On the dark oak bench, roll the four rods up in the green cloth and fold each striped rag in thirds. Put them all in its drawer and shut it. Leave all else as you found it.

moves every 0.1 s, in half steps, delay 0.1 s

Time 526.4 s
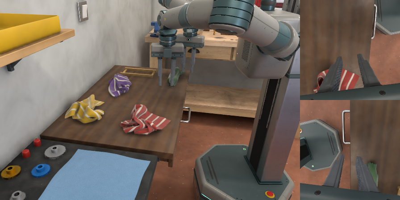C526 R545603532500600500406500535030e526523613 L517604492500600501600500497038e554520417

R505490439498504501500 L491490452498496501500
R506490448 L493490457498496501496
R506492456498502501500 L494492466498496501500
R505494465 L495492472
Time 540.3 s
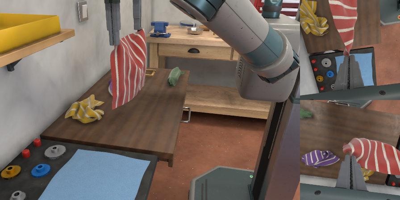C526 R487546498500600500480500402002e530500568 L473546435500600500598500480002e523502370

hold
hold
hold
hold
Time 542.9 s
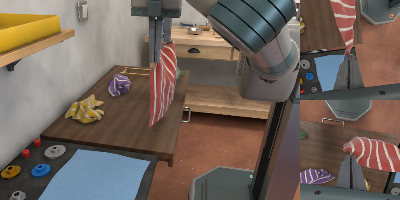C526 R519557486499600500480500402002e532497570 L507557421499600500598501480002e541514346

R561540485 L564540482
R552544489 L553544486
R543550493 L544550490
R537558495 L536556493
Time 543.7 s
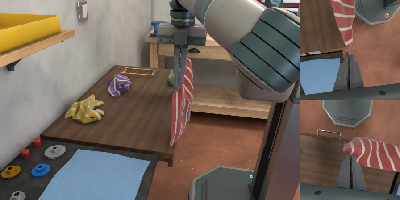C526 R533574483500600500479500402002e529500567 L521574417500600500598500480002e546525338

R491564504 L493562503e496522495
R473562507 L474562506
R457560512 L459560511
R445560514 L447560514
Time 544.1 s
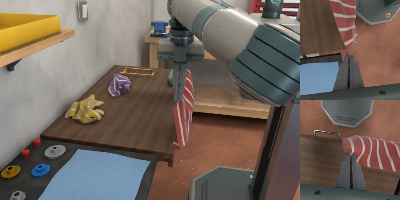C526 R531586483500600500480500402002e525508567 L520586417501600500598499480002e545529338

R439558515 L441558514
R437556516e483544511 L439556515
R437554516 L439554515
R439552515 L441552514
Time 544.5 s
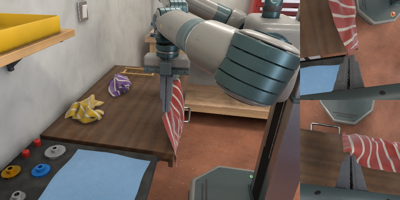C526 R522595485501600500480500402002e522514569 L511595419501600500598499480002e540531340

R441552514 L443550515500500500500e463502524
R442552516 L443548515498500496500
R443550515 L443548513498500494500
R443548515 L443548513498500490500
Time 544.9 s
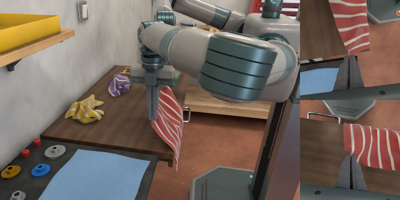C526 R512604487501600500480500402002e520521570 L501604421502600500598498480002e534531344

R443546513 L443546513498500490500
R441544514 L441542514497500488500
R443542513 L441540514497500488500
R443540513 L443538513496500486500
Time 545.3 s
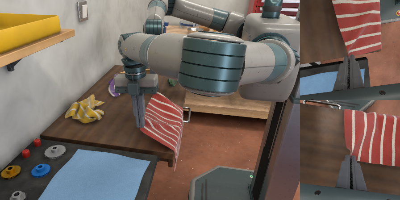C526 R502612489501600500480500402002e518528571 L491612423509600498597491480002e525532351

R445536514 L445534514496500486500e445504556
R445534514 L445530514496500486500e445504560
R443532513 L445528514496500484500e446506562
R441530514 L445528514497500482500
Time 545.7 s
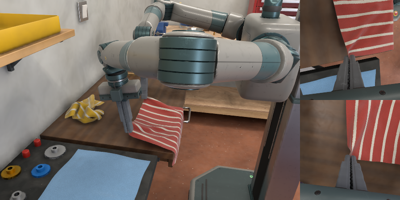C526 R491619491501600500480500402002e516535571 L480619425519598496596481480002e514533362

R441530514 L443526513497500482500
R441528514 L441524514496500480500
R443526513e494526490 L443522513494500481500
R445522514e494520485 L450520515495500483500
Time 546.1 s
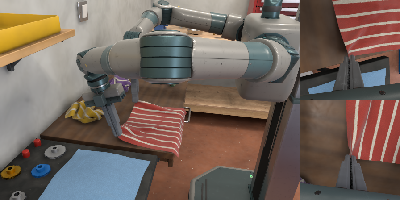C526 R481625493501600500480500402002e515540569 L470624427530595494593469481002e505537373

R451520512 L455518512496500484500
R459516511 L463516509496500486500
R469512509 L469512509497500488500
R481506506
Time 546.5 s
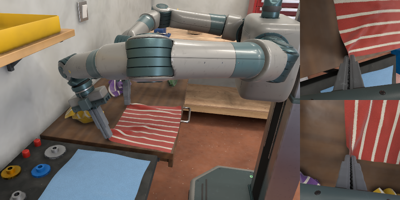C526 R473628495501600500480500402002e514543567 L462627429539592492590460481002e499541383

hold
R499500503 L499498503
hold
hold
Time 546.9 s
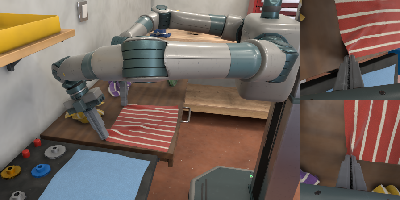C526 R471629496500600500480500402002e514543567 L460628430541591491589458482002e498542385

hold
R503502501
R503504501 L503496501502500504500
R503506501 L503496501500500506500
R503506501500500500510 L503496501501500508500
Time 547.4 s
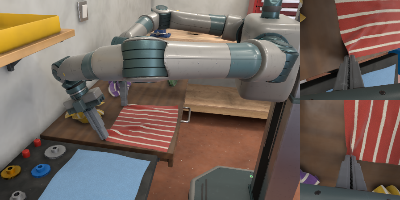C526 R471630496500600500480500402002e514544567 L460628430540591492589459481002e498542384

R503504501500500500506 L503496501502500510500
R502502506500500500512 L503496501503500512500e509488485
R504500509 L503496501503500512500
R505500513498500501507 L503498501503500512500
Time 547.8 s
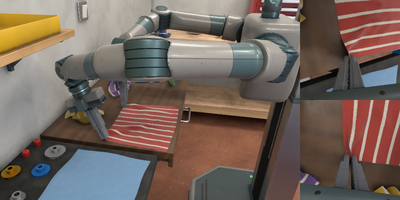C526 R471631496500600500480500402015e514544567 L460628430536593492591464481002e499540382

R505500513 L503498501504500514500
R505500513500500500507 L503498501504500514500
R505500513 L503496501504500514500
R505498511 L503496501503500512500
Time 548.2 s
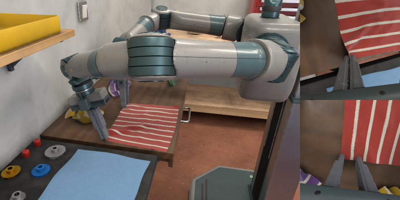C526 R471631498500600500480500402028e514544569 L460628430529596494594471480002e502539378

R503488507500502500500 L503496501502500510500
R502474506500506500496 L503498501501500508500
R501460502501510502500 L503498501500500506500
R503454501501514502500 L503498501500500506500
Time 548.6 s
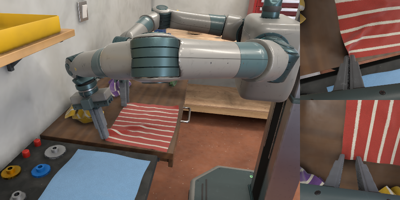C526 R471629499500600500478500402026e515543570 L460628430523597495595477480002e504538375

R508458499500518500500
R517466495500524500500
R530472489500530500500
R543474484500536500500
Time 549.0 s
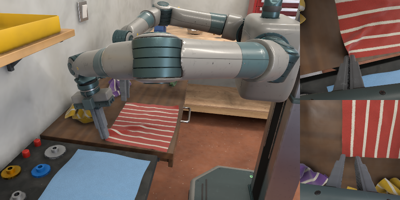C526 R473622498500600500467500406025e516538570 L460628430520598496596479480002e504538374

R556478479498542501500
R565480475498546501500
R570482475500548500500e505468491
R572484474499548498500
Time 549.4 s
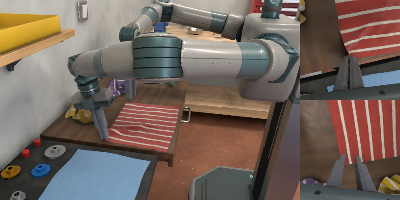C526 R480619495499600500448500414025e516535571 L460628430520598496596479480002e504538374

R570486475499546498500
R566486477499542498500
R557490480500534500500
R543490484500528500500
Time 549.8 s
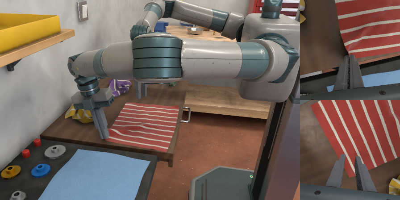C526 R492617490500600500426500433025e518528569 L460628429520598496596479480002e504538374

R528494490
hold
hold
hold
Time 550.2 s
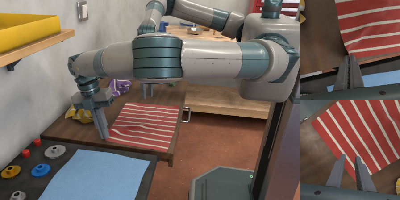C526 R497616488500600500420500441025e518527568 L460628430520598496596479480002e504538374

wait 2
L502496506 B500501500
L503496507 B500503500
L505498511 B500505500
L505498513 B500506500
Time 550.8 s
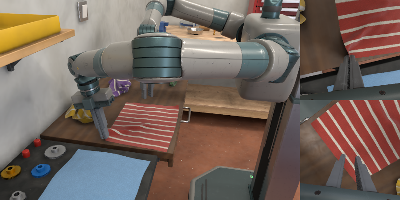C526 R497616488500600500420500441025e517527567 L460627430520598496596479480002e504538373

L505498517 B500507500
L506496524 B500508500
L507496527 B500510500
L508498529 B500511500
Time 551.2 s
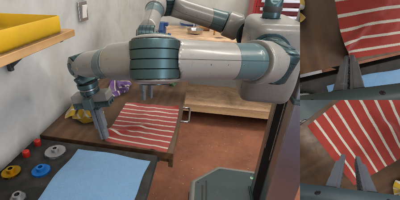C526 R496616485500600500420500440025e517527564 L460627429520598496596479480002e503538372

L508498529e488498523 B500512500
L509498533e487496525 B500513500
L509496537e486496528 B500514500
L510498539e486500528 B500515500
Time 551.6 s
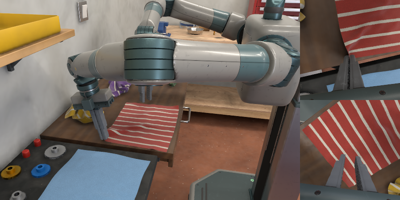C526 R495616479500600500420500441025e516527558 L460627429520598496596479480002e499537369

L511498541e486502528 B500515500
L511498541e485502530 B500516500
L512496543e483502533 B500516500
L512496543e485500532 B500516499
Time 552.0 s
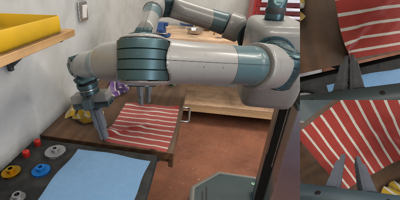C526 R493616472500600500420500440025e514527551 L460628428520598495596479480002e496536367

L512498543e485500532 B500516500
L510498546 B500517500
L510498544 B500517500
L512498543 B500516500
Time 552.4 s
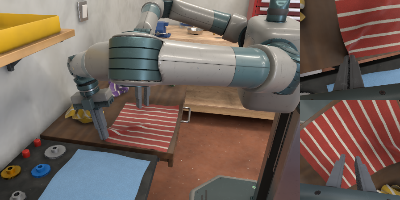C526 R492616465500600500420500441025e513527544 L460627429520598495596479480002e492536364

L511498541 B500515500
L511498541 B500515500
L510498539 B500514500
L509498537 B500514499
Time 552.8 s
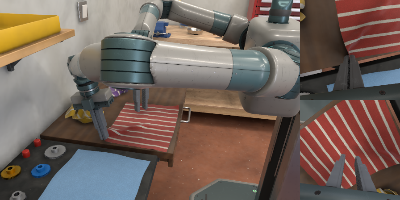C526 R491616460500600500420500441025e512527539 L460627429520598495596479480002e490536363

L510498535 B500513500
L509498533e491498530 B500512500
L508498529 B500510500
L507496527 B500509500
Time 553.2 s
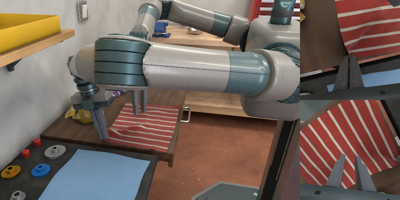C526 R490616453500600500420500441025e510527532 L460628429520598496596479480002e487536361

L507496523 B500508500
L506496519 B500507500
L506498515 B500505500
L505498513 B500504500
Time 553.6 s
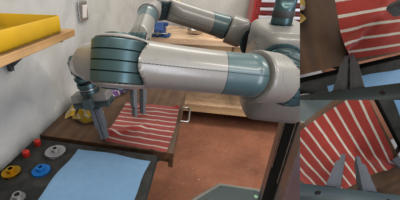C526 R489616450500600500420500441025e510527530 L460627429520598496596479480002e486535361

hold
hold
hold
R508500492500506500500
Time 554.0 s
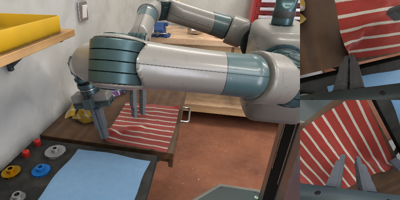C526 R489616449500600500420500441025e510527529 L460627430520598496596479480002e485535361

R516500480500512500500
R524502468500520500500
R530502459500526500500
R536504452500532500500
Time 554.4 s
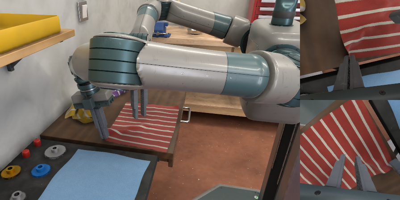C526 R490616447500600500416500445025e509526526 L460627430520598496596479480002e485535361

R540504446500536500500
R543506438500540500500
R545506436498542501500
R544506434498544501500
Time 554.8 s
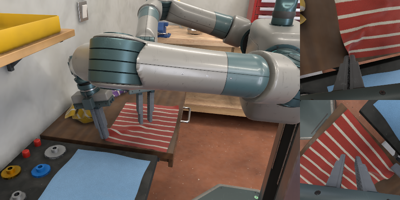C526 R496617438500600501407500463025e509525518 L460627430520598496596479480002e485535361

R545508436498544501500
R541508437500542500500
R536510441500540500500
R530510448500538500500
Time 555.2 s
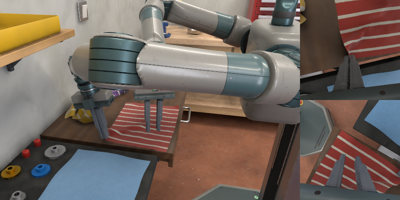C526 R503619427500600500401500487025e508524507 L460627430520598496596479480002e485535361

R524514455498534501500e503498451
R519520462498530501500
R515526468498528501500
R511532474498524501500
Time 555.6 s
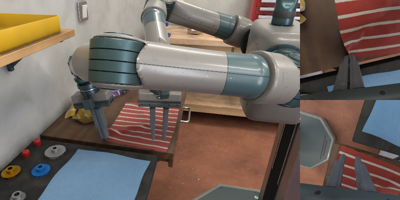C526 R507621419500600500400500508025e509523498 L460627430520598496596479480002e485535361

R509532479500520500500
R505522487
hold
hold
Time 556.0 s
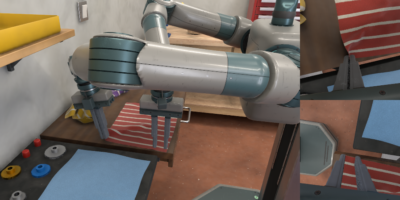C526 R509627415500600501402500520025e509526492 L460627430520598496596479480002e485535361

hold
R501498502498500501500
hold
hold
R503504501
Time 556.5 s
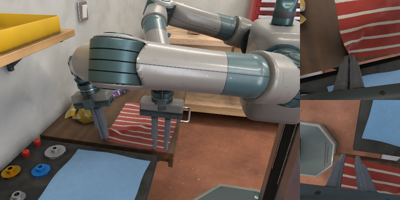C526 R508627414500600500402500520025e509526492 L460627430520598496596479480002e485535361

R503508501
R502514499
R502516499
R502516499
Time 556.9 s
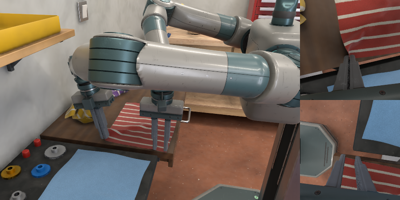C526 R508628414500600500402500520025e509527492 L460627430520598496596479480002e485535361

R503512501
R503508501
hold
R501502502500500500496
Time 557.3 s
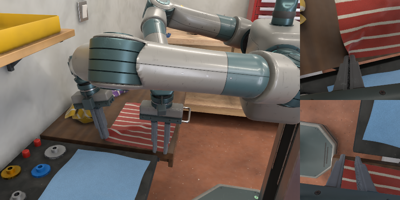C526 R508631414500600500402500520025e508528491 L460627430520598496596479480002e485535361

hold
hold
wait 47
R503502501500500500495
R501502502
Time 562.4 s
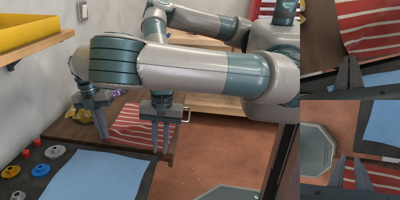C526 R508631414500600500402500521021e508528491 L460627430520598496596479480002e485535361

R499502503500500500490
R497502503
R494502502500500500497
R493502503
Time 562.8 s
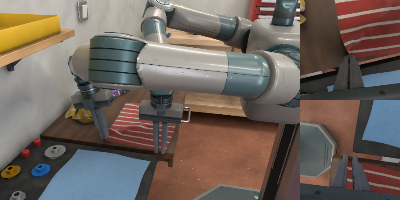C526 R508631414500600500402500521011e508528491 L460627430520598496596479480002e485535361

R491502504500500500495
hold
R494502502
hold
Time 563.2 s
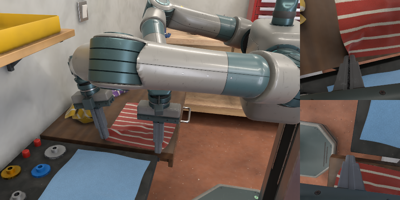C526 R507631414500600500402500521000e508529492 L460627430520598496596479480002e485535361

R499502503499500503500
hold
hold
hold
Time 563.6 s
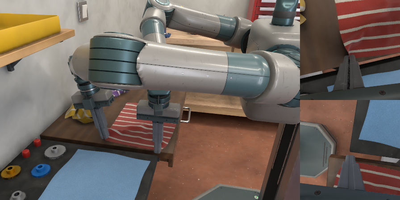C526 R506631414500600500402500521000e508529492 L460627430520598496596479480002e485535361

R503502501500500500508
R505502502500500500514
R509502501
R511502500500500500506
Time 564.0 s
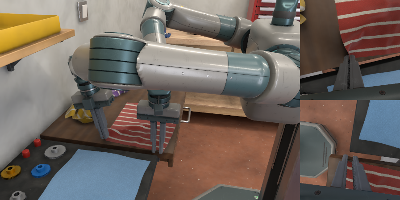C526 R506631415500600500402500521014e508529492 L460627430520598496596479480002e485535361

R513502499
R513502499500500500508
R513502499
R511500500
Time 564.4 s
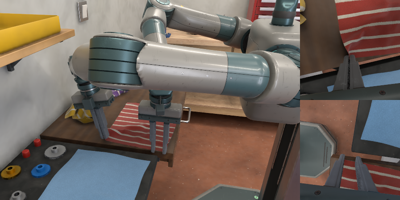C526 R508631414500600500402499521027e508528491 L460627430520598496596479480002e485535361

R509496501
R506492504
R505488507
R504486509
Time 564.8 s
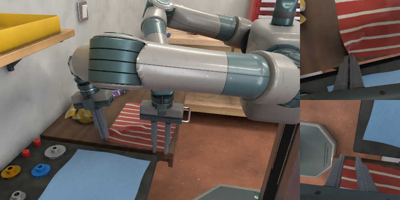C526 R509630414500600500402500521027e508528491 L460627430520598496596479480002e485535361

R504490509
R501496508
R500500506
R500502504
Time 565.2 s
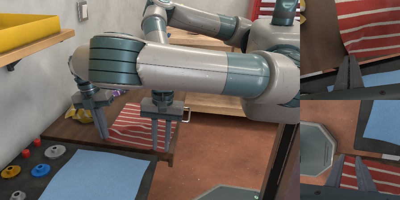C526 R509629416500600500402500521027e508527493 L460627430520598496596479480002e485535361

R500502504
hold
hold
hold
